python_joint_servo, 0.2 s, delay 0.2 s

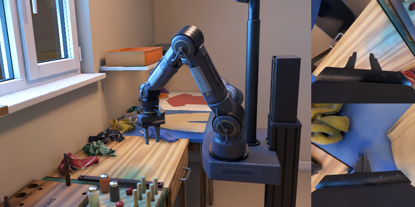R joints 17 46 2 77 -26 54 -136, 550 -354 807, 0 -1 -100, -71 -71 0, 2. L joints -9 25 9 116 -31 50 -10, 388 133 891, 0 0 -100, 77 64 0, 39. Torso joints 468. Base. Camera 44 1354 1353, 25 -94 -23, -97 -25 -4
right.servo_j([0.295, 0.808, 0.034, 1.339, -0.458, 0.940, -2.367])
right.gripper.move(0.002)
left.servo_j([-0.151, 0.432, 0.165, 2.025, -0.537, 0.871, -0.183])
left.gripper.move(0.039)
torso.move(0.468)
base.move(0.000, 0.000, 0.000)

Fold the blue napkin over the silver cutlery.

right.servo_j([0.296, 0.808, 0.034, 1.339, -0.459, 0.939, -2.368])
right.gripper.move(0.006)
left.servo_j([-0.189, 0.456, 0.167, 2.012, -0.536, 0.874, -0.128])
